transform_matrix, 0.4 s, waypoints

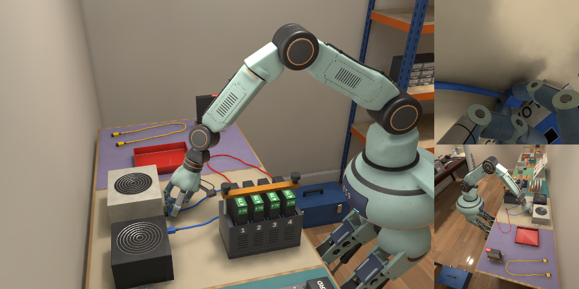R 631 -23 10, 43 11 -90, 86 25 44, 22, tips 0 28 103, 15 7 145, -12 3 142. Base. Camera 688 898 757, -18 -85 -49, -98 22 -2
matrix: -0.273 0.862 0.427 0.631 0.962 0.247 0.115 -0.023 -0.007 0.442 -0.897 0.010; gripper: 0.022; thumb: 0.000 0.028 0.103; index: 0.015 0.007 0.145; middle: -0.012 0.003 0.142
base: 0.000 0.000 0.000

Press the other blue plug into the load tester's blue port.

matrix: -0.256 0.866 0.429 0.626 0.967 0.232 0.108 -0.022 -0.006 0.442 -0.897 0.024; gripper: 0.007; thumb: 0.000 0.027 0.101; index: 0.009 0.007 0.143; middle: -0.005 0.004 0.139
